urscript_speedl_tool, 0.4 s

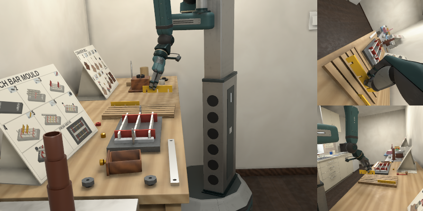R -38 303 1466, -35 94 3, -9 0 -100, 0, tips 15 41 124, 21 54 125, 5 55 125. Base. Camera 412, -1 26 97, 100 5 0

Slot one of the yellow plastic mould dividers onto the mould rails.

speedl(in_tool([-0.196, 0.125, -0.022, 0.04, -0.03, 0.19]), a=5)
rq_move(255)
set_thumb([0.002, 0.000, 0.002])
set_index([0.001, 0.000, 0.000])
set_middle([-0.001, -0.002, -0.002])
set_base([0.000, 0.000, 0.000])
